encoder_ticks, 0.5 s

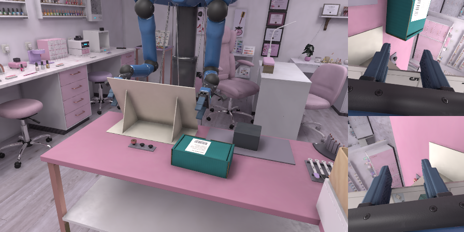R joints 4 -20 121 11 -40 -102, 503 -215 133, 87 7 -48, -48 -2 -88, 50. L joints 9 -19 120 20 -42 -112, 509 232 134, 87 -9 -48, 48 -4 88, 50. Torso joints 708. Base. Camera 1535 403 546, -89 -25 -39, -29 96 4
2090,1818,3421,2177,1594,889,50,2152,1836,3410,2275,1566,775,50,708,0,0,2048

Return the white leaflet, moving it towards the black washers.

2156,1820,3432,2264,1559,782,90,2216,1842,3420,2348,1520,685,90,708,0,0,2048
